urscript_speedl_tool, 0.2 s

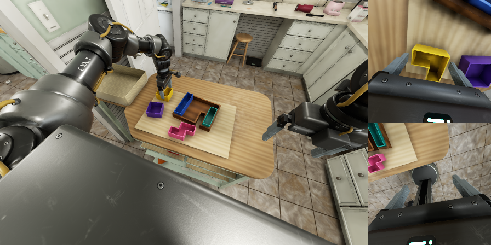R 280 306 130, 0 100 0, 92 0 -39, 110. L -115 574 611, 0 100 1, -34 1 -94, 102. Base. Head 23 57. Camera 632, 0 84 54, 100 0 0

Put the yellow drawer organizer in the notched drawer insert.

speedl(in_tool([0.000, 0.000, 0.000, 0.00, 0.00, 0.00]), a=5) # right
rq_move(0) # right
speedl(in_tool([-0.001, 0.005, 0.018, 0.00, 0.00, 0.00]), a=5) # left
rq_move(26) # left
set_base([0.000, 0.000, 0.00])
set_head([0.00, 0.00])
